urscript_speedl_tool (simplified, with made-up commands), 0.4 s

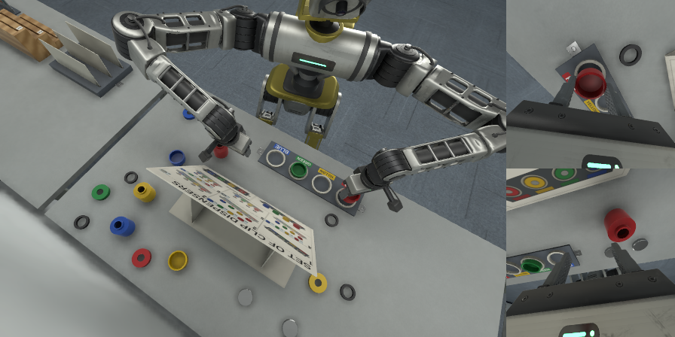R -27 650 363, 15 96 23, -85 1 52, 74. L 337 682 225, -1 100 0, -97 -1 -24, 52. Base. Camera 744, 4 91 41, 100 -4 0

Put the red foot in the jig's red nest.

right: speedl(in_tool([0.062, 0.174, -0.044, 0.23, -0.23, 0.64]), a=5)
right: rq_move(83)
left: speedl(in_tool([-0.001, 0.000, 0.003, 0.00, 0.00, 0.00]), a=5)
left: rq_move(157)
set_base([0.000, 0.000, 0.000])
